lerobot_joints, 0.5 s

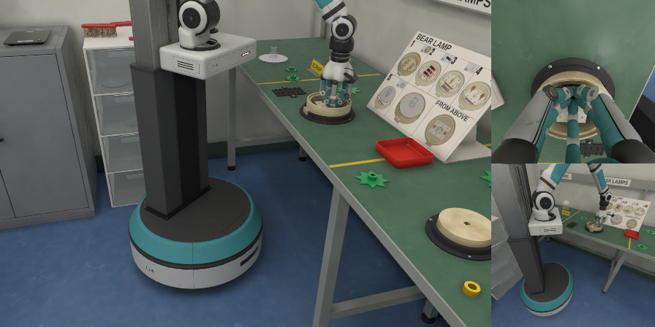R joints -14 29 111 0 40 -164, 541 120 851, 0 0 -100, -100 3 0, 9, tips 0 -13 147, 12 -4 147, 7 10 147, -8 10 147, -11 -4 147. Torso joints 631. Base. Camera 1034 -1137 1387, -48 71 -51, 82 57 2
{"j1.pos": -14.0, "j2.pos": 28.8, "j3.pos": 111.1, "j4.pos": -0.2, "j5.pos": 39.9, "j6.pos": -164.0, "grip.pos": 6, "thumb_x.pos": 0.0, "thumb_y.pos": -12.8, "thumb_z.pos": 147.3, "index_x.pos": 11.6, "index_y.pos": -3.7, "index_z.pos": 147.4, "middle_x.pos": 6.7, "middle_y.pos": 9.5, "middle_z.pos": 147.1, "ring_x.pos": -7.8, "ring_y.pos": 10.1, "ring_z.pos": 147.2, "little_x.pos": -10.9, "little_y.pos": -3.8, "little_z.pos": 146.9, "t1.pos": 630.7, "forward.pos": 0.0, "left.pos": 0.0, "turn_left.pos": 0.0}

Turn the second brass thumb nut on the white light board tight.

{"j1.pos": -14.0, "j2.pos": 30.5, "j3.pos": 111.0, "j4.pos": -0.1, "j5.pos": 38.4, "j6.pos": -144.8, "grip.pos": 3, "thumb_x.pos": 0.0, "thumb_y.pos": -10.7, "thumb_z.pos": 146.4, "index_x.pos": 10.8, "index_y.pos": -2.6, "index_z.pos": 146.5, "middle_x.pos": 6.8, "middle_y.pos": 8.6, "middle_z.pos": 146.8, "ring_x.pos": -6.0, "ring_y.pos": 8.4, "ring_z.pos": 146.2, "little_x.pos": -10.8, "little_y.pos": -3.2, "little_z.pos": 147.0, "t1.pos": 630.2, "forward.pos": 0.0, "left.pos": -0.1, "turn_left.pos": 0.0}
